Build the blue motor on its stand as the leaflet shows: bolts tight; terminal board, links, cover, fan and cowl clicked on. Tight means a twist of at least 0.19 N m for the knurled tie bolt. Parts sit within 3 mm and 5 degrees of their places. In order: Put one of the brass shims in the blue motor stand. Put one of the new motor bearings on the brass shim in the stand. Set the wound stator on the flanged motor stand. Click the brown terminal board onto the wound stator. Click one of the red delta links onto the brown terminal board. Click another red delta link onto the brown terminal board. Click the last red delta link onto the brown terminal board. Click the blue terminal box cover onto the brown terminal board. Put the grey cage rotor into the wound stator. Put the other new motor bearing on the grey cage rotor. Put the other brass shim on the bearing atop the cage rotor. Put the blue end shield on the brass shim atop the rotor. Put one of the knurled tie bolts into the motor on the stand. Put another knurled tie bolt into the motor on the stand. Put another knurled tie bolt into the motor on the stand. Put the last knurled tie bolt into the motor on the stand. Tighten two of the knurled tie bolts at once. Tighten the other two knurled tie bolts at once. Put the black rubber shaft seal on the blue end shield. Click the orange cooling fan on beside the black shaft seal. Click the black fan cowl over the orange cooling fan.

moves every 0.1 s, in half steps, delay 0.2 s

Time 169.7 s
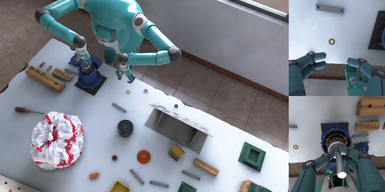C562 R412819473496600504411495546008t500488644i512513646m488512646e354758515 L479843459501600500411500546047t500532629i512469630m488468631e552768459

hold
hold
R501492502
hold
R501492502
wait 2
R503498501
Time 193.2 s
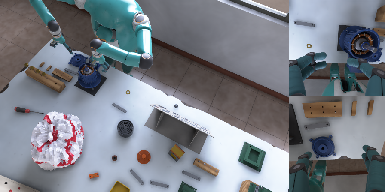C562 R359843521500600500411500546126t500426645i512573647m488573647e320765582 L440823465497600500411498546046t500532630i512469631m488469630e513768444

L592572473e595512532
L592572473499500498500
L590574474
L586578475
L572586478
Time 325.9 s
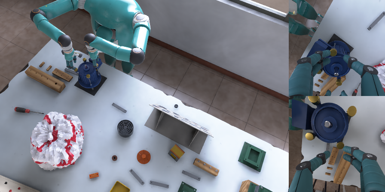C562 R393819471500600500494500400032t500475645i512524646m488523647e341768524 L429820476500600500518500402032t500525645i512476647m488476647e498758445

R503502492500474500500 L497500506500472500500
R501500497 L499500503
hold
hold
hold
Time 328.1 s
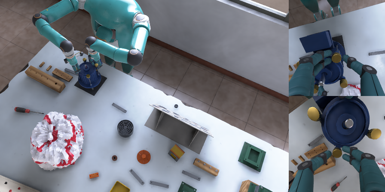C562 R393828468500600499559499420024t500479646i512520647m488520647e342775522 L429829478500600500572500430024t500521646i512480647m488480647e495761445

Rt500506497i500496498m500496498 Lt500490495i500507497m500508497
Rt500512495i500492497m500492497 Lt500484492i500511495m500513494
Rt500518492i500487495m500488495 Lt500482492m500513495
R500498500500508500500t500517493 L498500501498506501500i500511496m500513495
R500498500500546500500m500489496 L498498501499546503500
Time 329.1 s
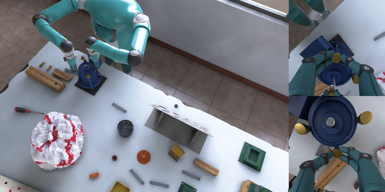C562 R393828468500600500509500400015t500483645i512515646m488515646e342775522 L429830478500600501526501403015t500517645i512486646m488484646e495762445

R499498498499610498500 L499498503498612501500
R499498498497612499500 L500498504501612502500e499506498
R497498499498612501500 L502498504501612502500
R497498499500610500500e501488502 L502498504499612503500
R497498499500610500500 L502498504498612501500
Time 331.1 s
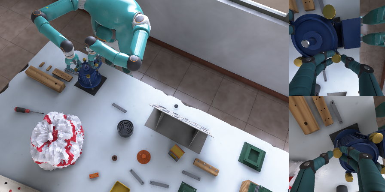C562 R394828468500600499581500559015t500483645i512515646m488515646e342770523 L428830479501600500570500571015t500517645i512486646m488484646e494772444

R499498503500610500500t500504498i500497499m500497499 L501498497498610501500t500495498i500503499m500503499
R501498502502604499500t500499500i500501500m500501500e502486499 L501498497498604501500t500501500i500499500m500499500
R501498502502564499500t500498500i500502500m500502500 L499498498500564500500t500502500i500498500m500498500
R501498502500514500500t500497500i500503500m500503500 L500498500500514500500t500503500i500497500m500497500
R500498500500458500500t500497500i500503500m500503500 L500500500500458500500t500504500i500497500m500496500
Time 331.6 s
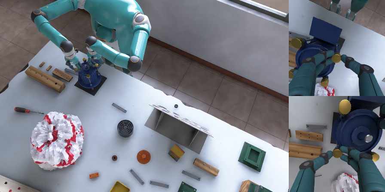C562 R393828468500600500592500462017t500482645i512516646m488516646e342767523 L429830478500600500597500476017t500518646i512485646m488483647e495774444

R500500500500412500500 L500500500502412499500
R500500500500394500500i500503500m500502500 L500500500502394499500i500497500e500488500
R500500500500390500500t500499500m500502500 L500500500501390497500i500497500
R500500500500390500500i500502500m500502500 L500500500501390497500m500499500
R500500500498390501500 L500500500499390498500i500498500
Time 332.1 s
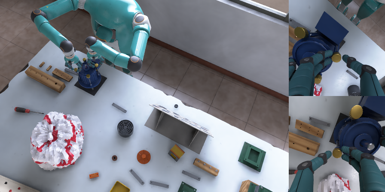C562 R394828468500600500600500506024t500478645i512519646m488519646e342768523 L429830478500600500598500521025t500523646i512481646m488479647e495773443

R500500500498390501500t500499500 L500498500499390498500
R500500500501390502500i500501500 L500498500502390499500
R500500500501390502500m500501500 L500500500502390499500e503490501
R500500500500390500500 L502502499501390497500
R500498500500390500500 L500500500499390498500
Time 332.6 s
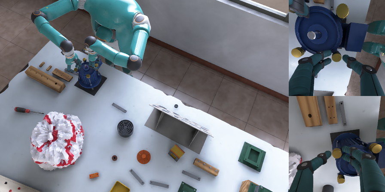C562 R393828468500600499545501589027t500477645i512521646m488521646e342770523 L428829478501600500531500595027t500523646i512478646m488478647e494771444

R500500500500388500500 L500500500500390500500
R500500500500390500500 L500498500500390500500
R500500500500390500500 L500500500501390497500e501486502
R500498500500390500500 L500500500501390497500
R500498500500390500500 L500498500502390499500
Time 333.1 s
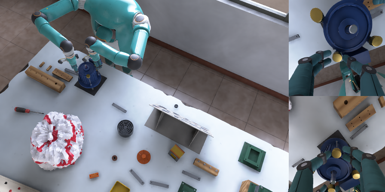C562 R393828468501600499446501584028t500477645i512522646m488522646e342772523 L429830478501600501434500575028t500523646i512478646m488478647e495770444

R500502500500390500500 L500500500502390499500
R500500500500390500500 L500500500499390498500
R500500500500390500500 L500500500499390498500
R500500500500390500500 L500500500502390499500e501486502
R500500500500390500500 L500500500502390499500
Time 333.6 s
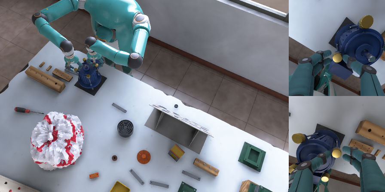C562 R394828468501600499400501495028t500477645i512522646m488522646e342773523 L429830478501600501402501481028t500523646i512478646m488478647e495767444

R500498500498390501500e500496500 L500498500501390497500
R500498500498390501500 L500498500501390497500
R500500500500390500500t500504500i500496500m500497500 L500500500502390499500t500495500i500504500m500504500
R500502500502390499500m500496500 L500502500500390500500t500494500i500505500m500505500
R500500500500390500500t500504500i500496500 L500500500499390498500m500505500
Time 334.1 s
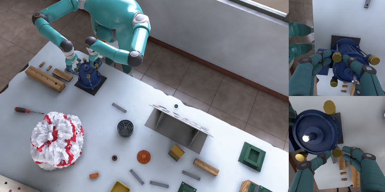C562 R393828468501600499454499411028t500477645i512522646m488522646e342774523 L429829478500600501467501405028t500523646i512478646m488478647e495764444

R500500500500390500500t500504500i500496500m500496500 L500498500501390497500t500500499i500505500m500505500e497484504
R500500500501398502500t500504500i500496500m500496500 L499500503502398499500i500505500m500505500
R500500500500436500500t500499500i500496500m500496500 L501500502502436499500t500492497i500503499m500504498
R500500500500476500500t500501500i500500501m500501500 L500500500500476500500t500485495i500506497m500507497
Rt500507498i500496499m500496499 L499500498500496500500t500480492i500510495m500511495
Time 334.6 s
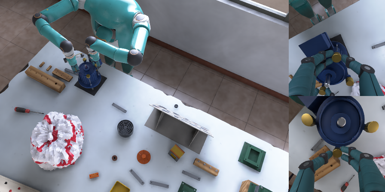C562 R393828468500600500551500414019t500481646i512517646m488517646e342775522 L429829478500600500563500423019t500520645i512484647m488484647e495761445

R500500500t500514495i500491497m500492497 Lt500482493m500512495
Rt500516493i500489495m500489496 Lm500513495
R500500500500508500500t500514494 L498498501500508500500
R502500499500548500500t500515494i500489496m500489496 L498498501500546500500
R502498499498588501500 L498498501499588503500
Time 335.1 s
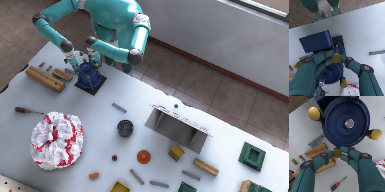C562 R393828468500600500560500420016t500483645i512515647m488516646e342775522 L429830478500600500571500430015t500517645i512486645m488484646e495761445

R500498500498606501500i500489496 L498498501499608503500
R500498500500610500500t500517493i500488495m500488496 L498498501499612503500e499506498
R499498498500612500500e502490499 L499498503498612501500
R499498498500612500500 L499498503498614501500
R499498498498610501500 L500498504498614501500
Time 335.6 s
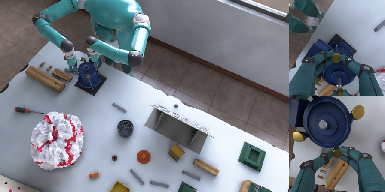C562 R394828468500600500489500401015t500483645i512515646m488515646e342775522 L429830478500600500504500400015t500517645i512486645m488484646e495763445

R497500499498610501500 L500498504501612502500
R497498499500612500500 L500498504500612500500
R497498499501612502500 L502498504498614501500
R497498499501610502500 L503498505498614501500e502504499
R497498499498610501500 L503498505500612500500
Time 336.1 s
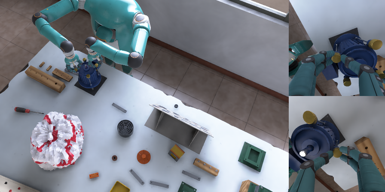C562 R394828468501600500408501460015t500483645i512515646m488515646e342773522 L428830478500600500416500446015t500517645i512486645m488484646e495766444

R496498502498612501500 L505498504500612500500
R496498502501612502500e498488501 L505498504500612500500
R496498502501610502500 L504498503498614501500
R496498502501610502500 L505498502498614501500e502502499
R496498502501610502500 L505498502498612501500
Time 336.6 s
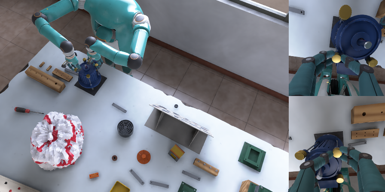C562 R394828468501600501420500560015t500483645i512515646m488514646e342772522 L428830478500600500411500545015t500517645i512487645m488485646e495768444

R496498502501612502500 L505498502500612500500i500508497
R497498504501612502500 L505498502500612500500
R497498504501610502500 L506498499498612501500
R497498504501610502500 L506498499498612501500e503502501
R497498504501610502500 L505498497498612501500
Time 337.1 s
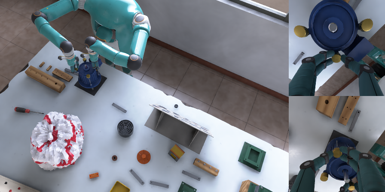C562 R394828468501600500511500599015t500483645i512515646m488515646e342770522 L428830478500600501495499600015t500517645i512486645m488485646e494771444

R499498503500612500500 L504498498498612501500
R499498503500612500500 L504498498498612501500
R499498503501610502500e501486502 L503498496498614501500
R499498503501610502500t500513495i500491497m500491497 L503498496496612502500t500487495i500507498m500510496
R501498502500610500500t500504498i500497499m500497499 L501498497496612502500t500496499i500502500m500503499e502500499
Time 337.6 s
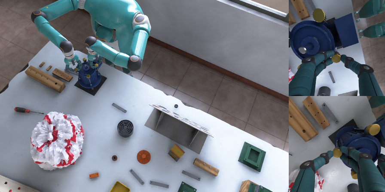C562 R393828468501600499592499540015t500483645i512515646m488515646e342769523 L428830479500600501584500555015t500517645i512486645m488484646e495773444

R501498502500602500500t500499500i500501500m500501500 L501498497498604501500t500501500i500499500m500499500
R501498502500564500500t500498500i500502500m500502500 L499498498500566500500t500502500i500498500m500498500
R500498500500516500500t500497500i500503500m500503500 L499498498500516500500t500503500i500497500m500497500
R500500500500458500500t500496500i500504500m500504500 L500500500500458500500t500504500i500497500m500496500
R500500500500412500500 L500500500502412499500m500497500
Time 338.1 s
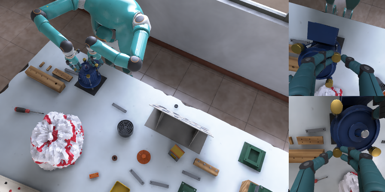C562 R394828468500600500589499454019t500481646i512516646m488517647e342767523 L429830478500600500595500468018t500519646i512484646m488482647e495773444

R500500500502392499500t500498500i500503500m500503500 L500500500502394499500i500497500
R500500500502390499500i500502500m500502500 L500500500501390497500m500499500e500488500
R500500500500390500500 L500500500501390497500i500497500m500499500
R500500500499390498500i500501500 L500498500500390500500
R500500500499390498500 L500500500500390500500
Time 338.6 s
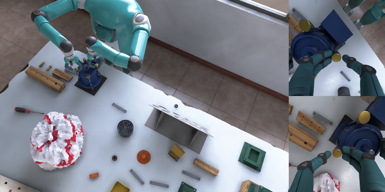C562 R393828468501600500597499526026t500477646i512521646m488521647e342768523 L429830478500600500592500540026t500523646i512480646m488479647e495772444

R500500500500390500500 L500500500502390499500
R500500500500390500500 L500500500502390499500e500490500
R500500500500390500500e500500500 L500500500502390499500
R500500500500390500500 L500498500502390499500
R500498500500390500500 L500498500501390497500
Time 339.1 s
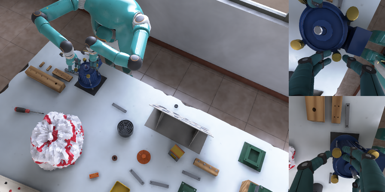C562 R394828468501600500526499596027t500477646i512522646m488522647e342771522 L429830478500600500511500599027t500523646i512478646m488478647e495770444

R500500500500390500500 L500502500501390497500
R500500500499390498500 L500500500502390499500
R500500500500390500500 L500498500502390499500e503488501
R500500500500390500500 L500500500502390499500
R500498500500390500500 L500500500499390498500
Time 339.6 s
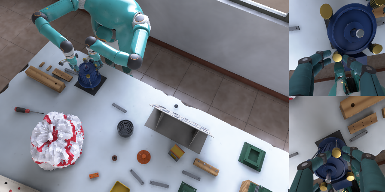C562 R394828468501600500430500571027t500477646i512522646m488522647e342772522 L429830478500600501420500560027t500523646i512478646m488478647e495769444

R500500500502390499500 L500500500501390497500
R500500500502390499500 L500500500502390499500
R500500500499390498500 L500500500502390499500e501486502
R501500502499390498500 L500500500501390497500
R500500500500390500500 L500498500501390497500
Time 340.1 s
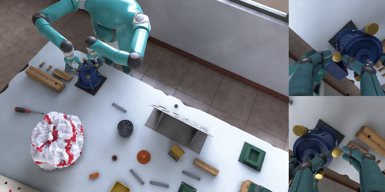C562 R393828468500600501403500476027t500477646i512522646m488522647e342773522 L429830478500600501408500461027t500523646i512478646m488478647e495767444

R500500500500390500500 L500500500502390499500
R500498500500390500500t500504500i500496500m500496500 L500500500502390499500t500495500i500503500m500504500
R500500500500390500500t500505500i500495500m500495500 L500500500502390499500t500494500i500504500m500505500
R500500500500390500500t500505500m500495500 L500500500501390497500e499484503
R500500500502390499500t500502500i500495500m500495500 L500500500501390497500t500500499i500504500m500505500
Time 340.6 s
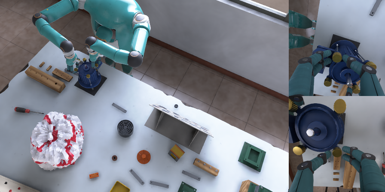C562 R393828468500600500472500404026t500478645i512521646m488521647e342774522 L429830478500600501487501401026t500522646i512478646m488479647e495764444

R500500500502398499500i500498500m500498500 L500498500500398500500t500501499i500504500m500505500
R500500500500436500500t500507497i500496498m500496498 L501500502500436500500i500504500
R500500500500476500500t500514495i500491497m500492497 L500500500500476500500t500498499i500499500m500501499
Rt500515494i500490496m500490496 Lt500492498i500503499m500505498
Rt500511496i500492497m500492497 Lt500488496i500506497m500508496
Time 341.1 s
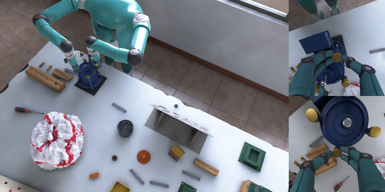C562 R393828468500600500557500418018t500481646i512517647m488516647e342775522 L429829478500600500569500428019t500520645i512484646m488484647e495761445

Rt500511496i500491497m500491497 Lt500492498i500504499m500506498
Lt500492497i500505498m500508497
R502498499 Lt500490497i500506498m500509497
Lt500489496i500507497m500510496
R503498501
hold
Rt500512495 Li500507498m500510497
Rt500514494i500490496m500490496
R502498499500526500500t500516493i500488495m500488495 L500498500500526500500
R502498499500570500500 L500500500500570500500
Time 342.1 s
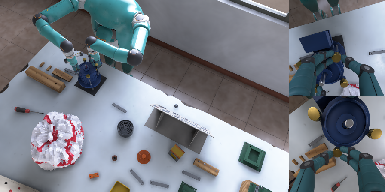C562 R393828468500600500559500419015t500483645i512516646m488515646e342775522 L429830478500600500571500429016t500518645i512485646m488485646e495761445

R503498501498600501500e500490500 L500500500498600501500
R502498499498608501500i500488496 L501500502498608501500
R502498499498610501500 L501500502498610501500t500488495m500510496e499506498
R502496499498610501500 L501500502498610501500t500486495i500508497m500511496
R499496498498610501500 L501500502498610501500t500484493i500509496m500512495
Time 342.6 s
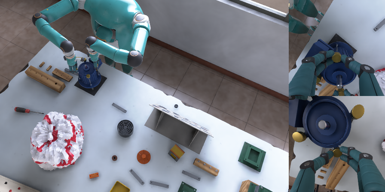C562 R394828468500600500488500401015t500483645i512515646m488515646e342774522 L429830478500600500503500400015t500518645i512486646m488485647e495763445

R499498498498610501500 L501498502500612500500t500483493i500510496m500513495
R499498498498610501500 L501498502500612500500
R499498498498612501500e501488502 L502500504498610501500e500502500
R499498498500612500500 L502498504498610501500
R497498499500610500500 L502498504498610501500
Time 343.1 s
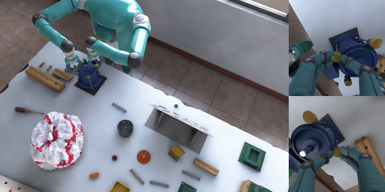C562 R394828468500600500408500460015t500483645i512515646m488514646e342774522 L428830478500600500415500447015t500518645i512487645m488486646e495766444

R497498499499610503500 L504500503498610501500
R497496499499610503500 L504498503498612501500
R496496500498610501500 L504498503498610501500
R496498502500612500500 L504498503498610501500e502502499
R496498502501612502500 L504498503497610499500
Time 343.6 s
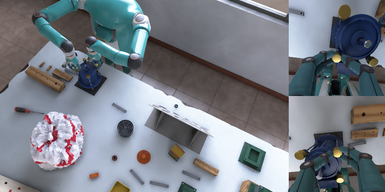C562 R394828468500600500419500559015t500483645i512515646m488514646e343772522 L428830478499600500412499547015t500518645i512487645m488486646e495768444

R496496502501610502500 L504498503497610499500
R497496504501610502500e499486503 L504498500500610500500
R497498504501610502500 L504498500500612500500
R497498504501610502500 L504498500498610501500e503502501
R497496504501610502500 L504498500498610501500
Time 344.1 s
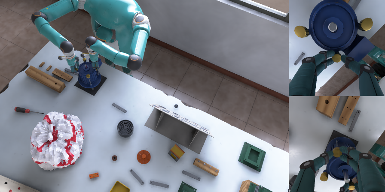C562 R394828468501600500511500599015t500483645i512515646m488514646e342771522 L428830478499600500496500600015t500518645i512486645m488486646e495770444

R498496505501610502500t500517493m500490496 L504498500498610501500
R500498504500612500500 L504498498498610501500
R500498504500612500500 L504498498498610501500
R500496504500610500500 L502498499498610501500e500500500
R500496504501610502500t500509497i500494498m500495498 L502498499498610501500t500491497i500505499m500506498
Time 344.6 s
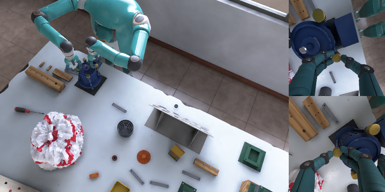C562 R394828468501600500591499540015t500483645i512515646m488514646e342769522 L428830479499600501584500554015t500518645i512486646m488485646e495772443

R502496504501610502500t500499500i500499500m500499500 L502498499496610502500t500501500i500501500m500501500
R502498504500584500500t500498500i500501500m500501500 L502498499498586501500t500502500i500499500m500499500
R501498502500540500500t500497500i500503500m500503500 L500498500500542500500t500503500i500498500m500498500
R501498502500486500500t500497500i500504500m500504500 L500500500500486500500t500503499i500497499m500496499
R501498502500432500500i500504500 L502500499500432500500t500503500i500497500
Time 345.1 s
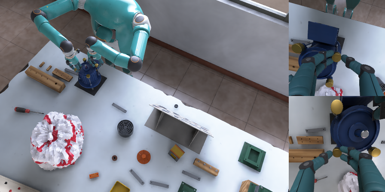C562 R394828468501600500589499454019t500480646i512516647m488516646e342767523 L429829478500600500594500467019t500520645i512484646m488484647e495773443

R500500500502400499500 L502500499502400499500t500502500i500497500e501490502
R500502500502392499500i500503500m500502500 L500500500502390499500i500498500
R500500500500390500500m500502500 L500500500502390499500m500498500
R498500501500390500500t500499500m500502500 L500500500502390499500i500498500
R500498500500390500500m500502500e500500500 L500498500502390499500m500498500
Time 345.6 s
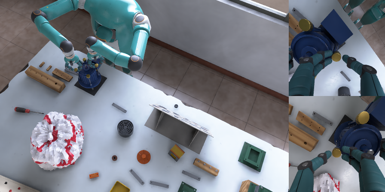C562 R394828468501600500597499526025t500478646i512521647m488520646e342768522 L429830478499600500592500540025t500522645i512481646m488480646e495772444

R500500500500390500500 L500498500502390499500
R500500500500390500500 L500500500502390499500i500498500e498488501
R500500500502390499500 L500502500502390499500
R500498500502390499500 L500500500502390499500
R500498500499390498500 L500498500502390499500
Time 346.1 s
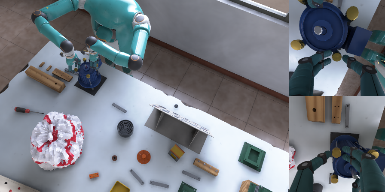C562 R394828468500600500526500596028t500477646i512522647m488522646e342770522 L429830478499600500512500599027t500523645i512479646m488478646e495770444

R500500500499390498500 L500498500502390499500
R500500500500390500500 L500500500502390499500e499486503
R499500498500390500500 L500500500502390499500
R499500498500390500500 L500500500501390497500
R500500500500390500500 L501500502501390497500
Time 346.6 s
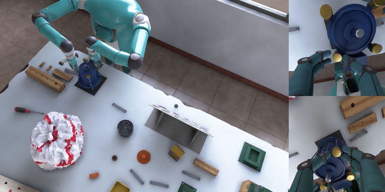C562 R394828468500600500430500571028t500477646i512522647m488522646e342772522 L429830478499600500420499560027t500523645i512478646m488478646e495768444

R501500502500390500500 L500500500502390499500
R501500502502390499500 L500500500502390499500
R502500499502390499500 L500500500502390499500e499486503
R500500500500390500500 L500498500500390500500
R500500500500390500500 L500498500502390499500
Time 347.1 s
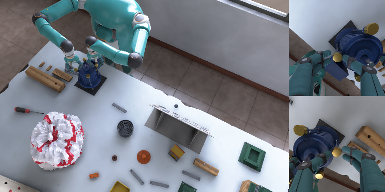C562 R394828468500600500403500475028t500477646i512522647m488522646e342773522 L429830478500600500408500462028t500523645i512478646m488478646e495767444

R500500500500390500500 L498500501502390499500
R500500500502390499500 L500500500502390499500
R500500500502390499500t500506500i500495500m500495500 L500500500502390499500t500496500i500507500m500504500
R500500500500388500500 L500500500502390499500i500509500e499486503
R500498500499390498500i500495500 L500500500502390499500t500496500i500504500
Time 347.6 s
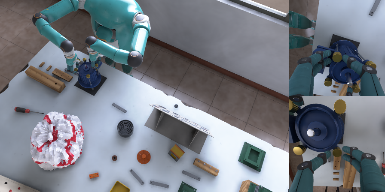C562 R394828468500600500472500404028t500477646i512522647m488522646e342774522 L429829478500600500487500401028t500523645i512478646m488478646e495764444

R500498500502390499500t500501500i500495500m500495500 L500500500502390499500t500501500i500504500m500504500
R499500498502414499500i500495500m500495500 L500500500502414499500i500503500m500504500
R499500498500458500500t500507498i500496499m500497499 L500500500502458499500m500504500
Rt500515494i500493497m500493497 Lt500499500i500499500m500499500
Rt500520491i500489494m500490495 Lt500492498i500504499m500504499
